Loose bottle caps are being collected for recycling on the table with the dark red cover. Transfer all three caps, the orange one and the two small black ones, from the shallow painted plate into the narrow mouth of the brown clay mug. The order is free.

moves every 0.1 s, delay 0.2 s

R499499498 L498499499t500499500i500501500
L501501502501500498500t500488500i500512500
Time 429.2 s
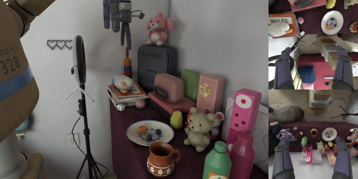C520 R486503375500600500474500597126t500426646i500574647e451439327 L489528483500600500525500403126t500575646i500426647e441456452

L504505507502499496500
L511512514503498492500t500489500i500511500
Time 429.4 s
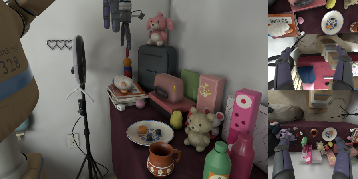C520 R486503375500600500475500597126t500426646i500574647e451439327 L489529484501600500525500403126t500572646i500429647e442456452

L518520523504497487500t500493499i500510499
L522526531505497484500t500494500i500511500
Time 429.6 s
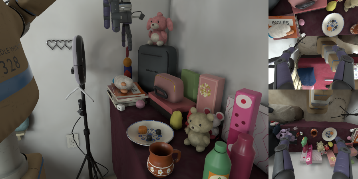C520 R486503375500600500475500597126t500426646i500574647e451439327 L492531487506600502527501404108t500563646i500438647e443458451

L524527534506497483500t500495500i500511500
L525528535507496482500t500494500i500505500
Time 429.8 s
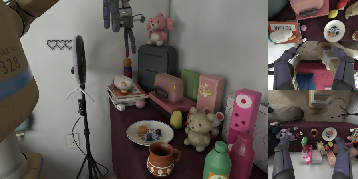C520 R486503375500600500475500597126t500426646i500574647e451439327 L497537493516598505529500404098t500559646i500444647e445461450

R498499499 L525528534507496481500t500493500i500503500
L525528534507496481500t500499500i500507500
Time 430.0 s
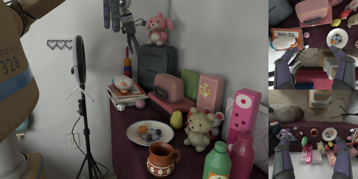C520 R486503375500600500475500597126t500426646i500574647e451439327 L503543501528595510532501405090t500556646i500449647e448465452

L525527534507496481500t500488501i500526498
L523526531506496483500t500498500i500501500
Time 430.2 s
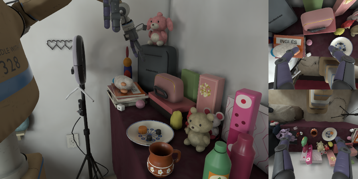C520 R486503375500600500475500597126t500426646i500574647e451439327 L508549509540590515534501406085t500552646i500450647e451470454

L519522527505497485500t500490500i500509500
L515517520505498488500t500503499i500486500
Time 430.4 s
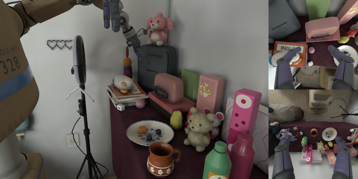C520 R486503375500600500475500597126t500426646i500574647e451439327 L514555516549584520537501407066t500547647i500464646e453476457

L509510512503498492500i500491500
L505504505502499495500
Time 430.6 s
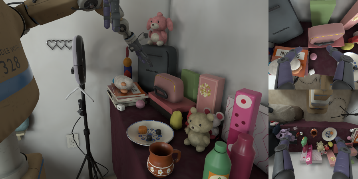C520 R486503375500600500475500597126t500426646i500574647e451439327 L517559521556579524539500408068t500545646i500460647e454480460

hold
Lt500501500
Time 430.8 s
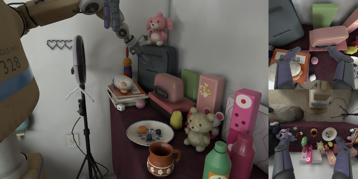C520 R486503375500600500475500597126t500426646i500574647e451439327 L519560523559577525539500408080t500549646i500452647e454482460

hold
hold
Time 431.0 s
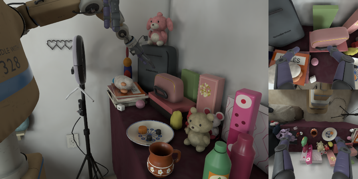C520 R486503375500600500475500597126t500426646i500574647e451439327 L519560523559576525539500408082t500550646i500451647e454482460

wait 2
L498497497
hold
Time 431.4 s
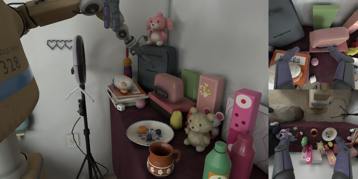C520 R486503375500600500475500597126t500426646i500574647e451439327 L519560523559576525539500408082t500550646i500451647e454482460

hold
hold
